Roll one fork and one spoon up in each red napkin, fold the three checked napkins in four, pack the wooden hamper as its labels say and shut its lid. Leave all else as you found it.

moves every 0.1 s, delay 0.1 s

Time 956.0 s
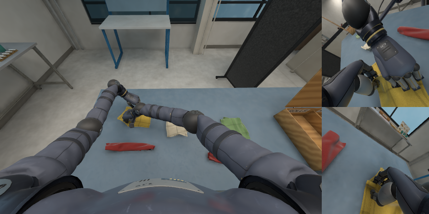C555 R450674342499600500404499527013t516537621i521564624m504568624r488567622l472569610e538597301 L457663365500600500403500524000t517456621i520441625m504443624r488445622l472443610e430604298 E500554

R500500500t500503500i500497500m500497500r500497500l500497500
Rt500503500i500497500m500497500r500497500l500497500
Rt500504499i500496499m500496499r500496500l500496500
Rt500504499l500496500
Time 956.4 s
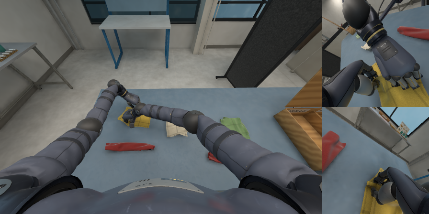C555 R450674342498600500404498527005t516542620i521559623m504563624r488562622l472565610e539597301 L457663365500600500403500524000t517456621i520441625m504443624r488445622l472443610e430604298 E500554

Ri500497500m500497500r500497500
Rt500504499l500498500
Ri500497499m500498500r500498500
Rt500505499i500496499m500497500r500498500l501498500
Ri499495499r500498500
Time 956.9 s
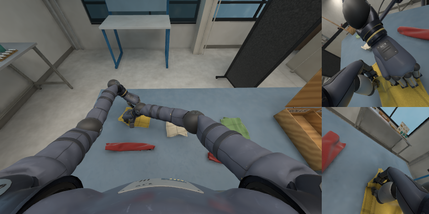C555 R450674342498600500404498527000t516544621i521558624m504559624r488557622l472560610e539597301 L457663365500600500403500524000t517456621i520441625m504443624r488445622l472443610e430604298 E500554

Rr500498500l500498500
Rt501506498i499494498m500497499r500498500l500498500
Rt501507498i500493498m500497499r500498500l500498500
hold
Rm500497499
Rt501508497r500499500l500499500
R500498500i500492497m500496499
R500494500r500499500
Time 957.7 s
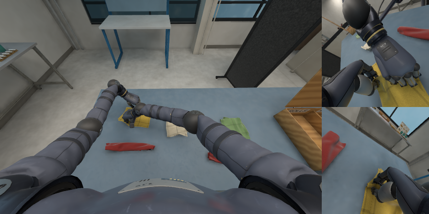C555 R450674342498600500404498527000t516544622i521558625m504557624r488554622l472556610e539597301 L457663365500600500403500524000t517456621i520441625m504443624r488445622l472443610e430604298 E500554

R501490500l500499500
R501488500500500499500r500499500
R500486500
R499485500
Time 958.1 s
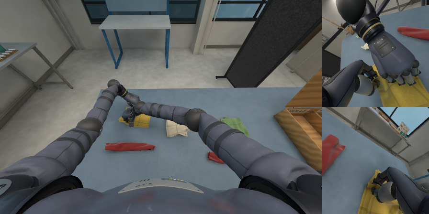C555 R450670342499600501404499527000t516544622i522557625m504557625r488553622l472555610e541596303 L457663365500600500403500524000t517456621i520441625m504443624r488445622l472443610e430604298 E500554

R500487500
R500489500499500499500
R500492500
R499496499500500500500
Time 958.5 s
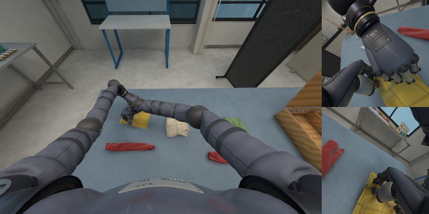C555 R450664342500600500404500527000t516544622i522557625m504557625r488553622l472555610e542593305 L457663365500600500403500524000t517456621i520441625m504443624r488445622l472443610e430604298 E500554

hold
hold
hold
R500502500i499492498
R501505500t500502500i499496499m500500499r500503500l500503500
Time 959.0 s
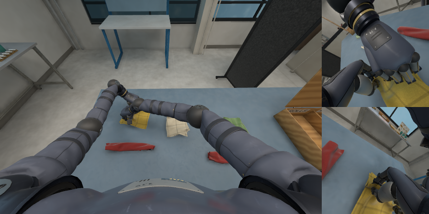C555 R450664342500600500404500527000t516544622i522557625m504557625r488553622l472555610e542593305 L457663365500600500403500524000t517456621i520441625m504443624r488445622l472443610e430604298 E500554

R503509500500498500500t499490502i499505500m500507501r500509500l500506500
R505513501500497500500t499489502i500505500m500505501r500509500l501506499
R504516501t499481502i500513501m500512501r500513500l500509500
R501517500500499500500t500493501i500504501m500503500r500505500l500507500
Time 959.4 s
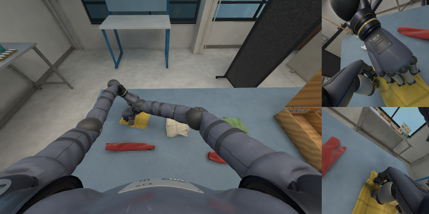C555 R451668342500600500403500525013t515534624i521562625m504562625r488562622l473561609e542594304 L457663365500600500403500524000t517456621i520441625m504443624r488445622l472443610e430604298 E500554

R500515499t500490500i500508500m500508500r500509500l500510500
R500512500t500497500i500502500m500502500r500503500l500506500
R500508500t500493500i500507500m500507500r500507500l500508500
hold
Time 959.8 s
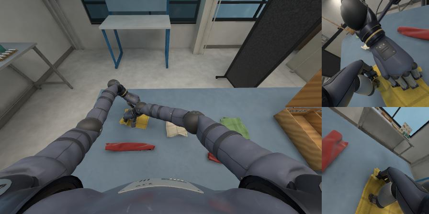C555 R451674342500600500403500524030t515524624i521569625m504569625r487570622l473572609e539597301 L457663365500600500403500524000t517456621i520441625m504443624r488445622l472443610e430604298 E500554

Rt500496500i500506500m500505500
Rt500497500i500504500m500503500
Ri500503500
Rt501493500i500506500m501506500r500504500l500504500
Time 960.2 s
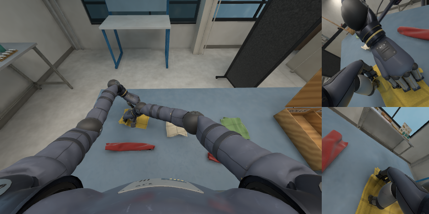C555 R451674342500600500403500524039t515520624i521574625m504574625r487575622l473576609e538597301 L457663365500600500403500524000t517456621i520441625m504443624r488445622l472443610e430604298 E500554

Rt501492500i500508500m501507500r500505500l500505500
Rt501492500i500507500m501507500
hold
Rt500492500i500507500m500507500r500505500l500505500
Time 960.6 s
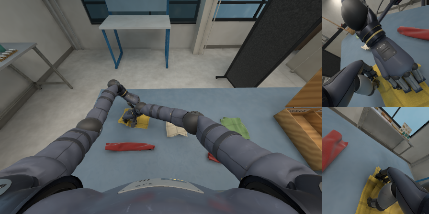C555 R451674342500600500403500524053t515513624i521581625m505581625r487579622l472581609e538597301 L457663365500600500403500524000t517456621i520441625m504443624r488445622l472443610e430604298 E500554

Rt500493500
Rt500492500i500507500m499508501r500505500l500506500
Rt500492500i500507500m499508501r500505500l501503500
Ri501506500
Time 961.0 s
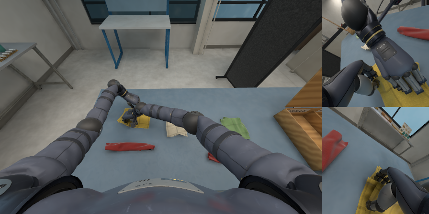C555 R451674342500600500403500524069t515505624i521589625m504588625r487585622l472588609e538597301 L457663365500600500403500524000t517456621i520441625m504443624r488445622l472443610e430604298 E500554

Rt500499500i500501500l500502499
Rt500508500i500496500m500499500r500497500l499498500
Rt500516500i499491500m500495500
Rt501522499i500489500m500493500l500498500
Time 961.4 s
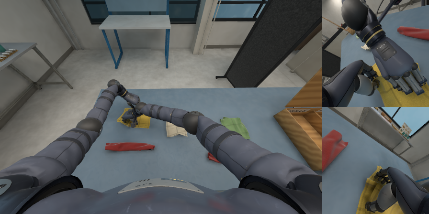C555 R451674342499600500403499524070t515505624i521590625m504590625r487586622l472587609e538598301 L457663365500600500403500524000t517456621i520441625m504443624r488445622l472443610e430604298 E500554

Ri500490500m500492500r500497500l500497500
Rt501509499i500494500r500496500
Rt500498500i500500501m500499500r500499500l501500500
Rt499485501i500508500m500506500r500506500l500507499
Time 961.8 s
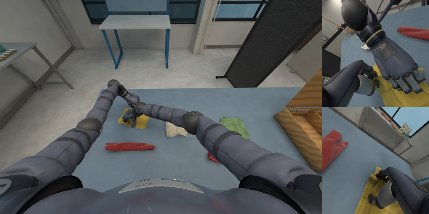C555 R451674342499600500403499524043t516524623i521580625m504582625r487582622l472584609e538597301 L457663365500600500403500524000t517456621i520441625m504443624r488445622l472443610e430604298 E500554

Rt499479501i500512500m500509500r500511500l500508499
Rt499482501i500512500m500508501l500505499
Rt500487500i500508500l500503499
Rt501492499i500505499m500503500l500502499
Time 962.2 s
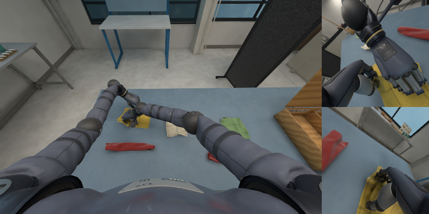C555 R451674342500600500403500524073t514503625i521592626m504590625r487592622l472592608e538597301 L457663365500600500403500524000t517456621i520441625m504443624r488445622l472443610e430604298 E500554

Ri500500499
Rt500495500i500503500m500508500r500505500l500505498
Rt500498501m500509501l500504499
Rm501509501l500503499
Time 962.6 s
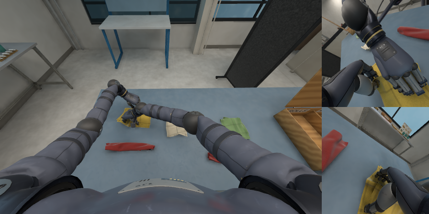C555 R451674342499600500403499524085t515495624i521596625m504594625r487595622l472596606e538598301 L457663365500600500403500524000t517456621i520441625m504443624r488445622l472443610e430604298 E500554

Rt500502500
Rt500497500i500504500m501508500r500505500l500504498
Rt500495499m500507499
Rm500506499
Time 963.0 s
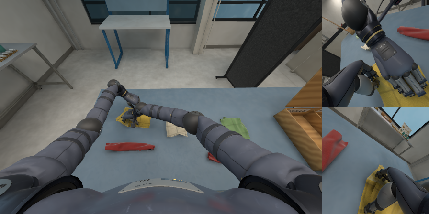C555 R451674342499600500403499524090t515495625i521599625m504602625r487599622l472599605e539598301 L457663365500600500403500524000t517456622i520441625m504443624r488445622l472443610e430604298 E500554

Rm500503500
Rt500495499i500504499m500505500r500505500l500503498
Rm500505500
Rt500497499l500503498
hold
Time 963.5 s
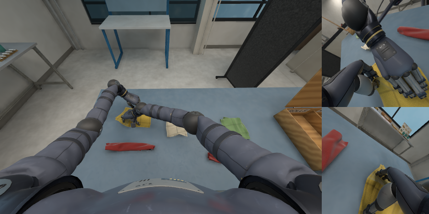C555 R451675342499600500403499524096t515488623i521605624m504609625r487606622l473601604e538598301 L457663365500600500403500524000t517456622i520441625m504443624r488445622l472443610e430604298 E500554

Rm501500501
Rt500501500m501499501
Rm501498501
hold
Rm501497500
hold
Rm501497500
Rm500497501
hold
hold
Rm500497501
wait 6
Rm501497500
hold
hold
hold
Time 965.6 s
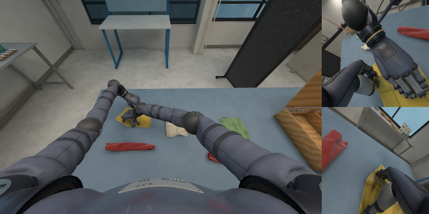C555 R451674342499600500403499524096t515489623i521605624m504605625r487607622l473602603e539598301 L457663365500600500403500524000t517456622i520441625m504443624r488445622l472443610e430604298 E500554

Rm500499501
hold
hold
Rm501500501
hold
hold
hold
hold
hold
Rm500501500
hold
hold
Rm500501499
hold
hold
hold
hold
Rm500500501
hold
hold
hold
hold
Rm500501500
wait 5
Rm500501501
R501500500
R501495500
